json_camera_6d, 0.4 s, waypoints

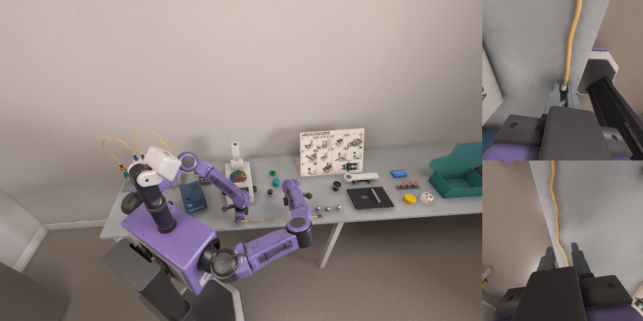R 292 281 1296, 20 71 67, -7 -68 73, 34. L -15 347 1339, -8 73 68, 3 68 -73, 14. Base. Camera 1185, -6 -73 -68
{"right": {"position": [0.292, 0.281, 1.296], "rotation": [-0.979, 0.187, 0.085, -0.065, -0.677, 0.733], "gripper": 0.034}, "left": {"position": [-0.015, 0.347, 1.339], "rotation": [0.997, 0.033, 0.076, 0.033, 0.685, -0.728], "gripper": 0.014}, "base": [0.000, 0.000, 0.000]}

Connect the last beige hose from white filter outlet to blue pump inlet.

{"right": {"position": [0.291, 0.280, 1.295], "rotation": [-0.978, 0.188, 0.086, -0.065, -0.677, 0.733], "gripper": 0.034}, "left": {"position": [-0.170, 0.322, 1.332], "rotation": [0.996, 0.035, 0.079, 0.034, 0.685, -0.727], "gripper": 0.000}, "base": [0.000, 0.000, 0.000]}
